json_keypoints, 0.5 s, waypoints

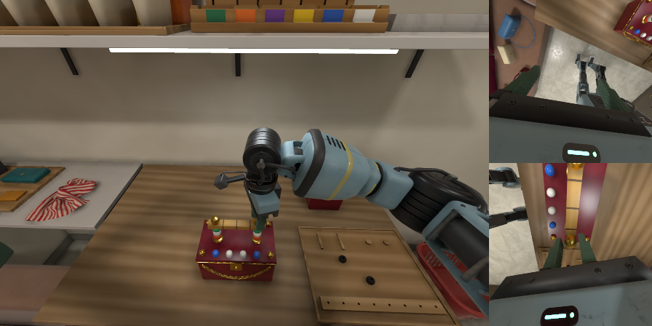R 452 -81 997, 0 0 -100, 99 14 0, 30. L 289 301 1205, 0 0 -100, 0 -100 0, 110. Base. Head -7 37. Camera 153 -10 1409, 79 -10 -60, -12 -99 0
{"right": {"points": [452.2, -81.4, 1116.7, 427.5, -84.6, 996.7, 476.8, -77.4, 996.7]}, "left": {"points": [289.1, 301.3, 1325.5, 289.0, 236.2, 1205.5, 289.1, 366.2, 1205.4]}, "base": [0.0, 0.0, 0.000], "head": [-0.121, 0.650]}

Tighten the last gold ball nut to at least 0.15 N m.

{"right": {"points": [452.5, -81.3, 1116.7, 443.4, -104.6, 996.7, 460.8, -57.9, 996.7]}, "left": {"points": [289.1, 301.3, 1325.3, 289.0, 236.1, 1205.4, 289.2, 366.1, 1205.3]}, "head": [-0.122, 0.650]}
